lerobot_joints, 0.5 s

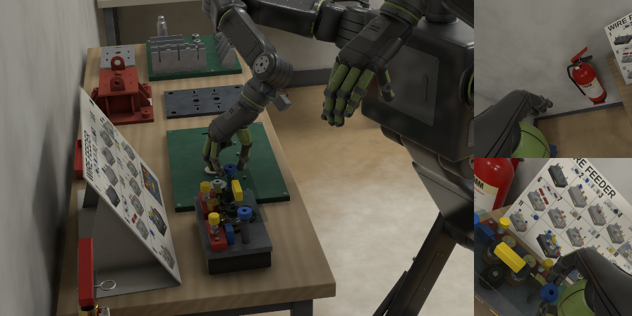R joints 109 50 -114 136 -126 82 -76, 410 -184 994, 0 -1 -100, 97 -23 0, 28, tips 15 25 124, 24 67 125, 7 70 126, -10 42 57, -22 42 51. L joints 128 54 -80 113 95 -100 60, 403 210 1279, 0 0 -100, -100 0 0, 96, tips 15 12 123, 21 -106 124, 4 -106 125, -13 -107 122, -28 -104 102. Torso joints 448. Base. Camera 1109 1028 1766, -45 -76 -47, -85 53 -4
{"right_j1.pos": 108.6, "right_j2.pos": 49.8, "right_j3.pos": -114.4, "right_j4.pos": 135.6, "right_j5.pos": -125.8, "right_j6.pos": 82.1, "right_j7.pos": -75.8, "right_grip.pos": 30, "right_thumb_x.pos": 15.4, "right_thumb_y.pos": 25.3, "right_thumb_z.pos": 124.1, "right_index_x.pos": 24.1, "right_index_y.pos": 67.3, "right_index_z.pos": 124.9, "right_middle_x.pos": 6.7, "right_middle_y.pos": 70.1, "right_middle_z.pos": 125.7, "right_ring_x.pos": -9.8, "right_ring_y.pos": 42.5, "right_ring_z.pos": 56.6, "right_little_x.pos": -22.0, "right_little_y.pos": 41.7, "right_little_z.pos": 51.3, "left_j1.pos": 128.1, "left_j2.pos": 53.7, "left_j3.pos": -79.7, "left_j4.pos": 112.7, "left_j5.pos": 95.0, "left_j6.pos": -100.1, "left_j7.pos": 59.6, "left_grip.pos": 100, "left_thumb_x.pos": 15.0, "left_thumb_y.pos": 12.0, "left_thumb_z.pos": 123.1, "left_index_x.pos": 21.1, "left_index_y.pos": -105.6, "left_index_z.pos": 124.2, "left_middle_x.pos": 4.0, "left_middle_y.pos": -106.2, "left_middle_z.pos": 125.3, "left_ring_x.pos": -12.5, "left_ring_y.pos": -106.9, "left_ring_z.pos": 121.5, "left_little_x.pos": -28.1, "left_little_y.pos": -104.4, "left_little_z.pos": 102.2, "t1.pos": 447.6, "forward.pos": 0.0, "left.pos": 0.0, "turn_left.pos": 0.0}

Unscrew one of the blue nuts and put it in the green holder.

{"right_j1.pos": 107.1, "right_j2.pos": 28.8, "right_j3.pos": -112.7, "right_j4.pos": 115.1, "right_j5.pos": -94.0, "right_j6.pos": 106.5, "right_j7.pos": -19.3, "right_grip.pos": 32, "right_thumb_x.pos": 15.4, "right_thumb_y.pos": 24.0, "right_thumb_z.pos": 124.1, "right_index_x.pos": 24.0, "right_index_y.pos": 69.2, "right_index_z.pos": 124.9, "right_middle_x.pos": 6.7, "right_middle_y.pos": 70.3, "right_middle_z.pos": 125.7, "right_ring_x.pos": -9.7, "right_ring_y.pos": 40.3, "right_ring_z.pos": 65.9, "right_little_x.pos": -20.6, "right_little_y.pos": 38.2, "right_little_z.pos": 57.6, "left_j1.pos": 128.1, "left_j2.pos": 53.8, "left_j3.pos": -79.6, "left_j4.pos": 112.9, "left_j5.pos": 95.0, "left_j6.pos": -100.2, "left_j7.pos": 59.7, "left_grip.pos": 100, "left_thumb_x.pos": 15.0, "left_thumb_y.pos": 12.0, "left_thumb_z.pos": 123.1, "left_index_x.pos": 21.1, "left_index_y.pos": -105.6, "left_index_z.pos": 124.2, "left_middle_x.pos": 4.0, "left_middle_y.pos": -106.2, "left_middle_z.pos": 125.3, "left_ring_x.pos": -12.5, "left_ring_y.pos": -106.9, "left_ring_z.pos": 121.5, "left_little_x.pos": -28.1, "left_little_y.pos": -104.4, "left_little_z.pos": 102.2, "t1.pos": 447.7, "forward.pos": -0.1, "left.pos": 0.1, "turn_left.pos": 0.0}
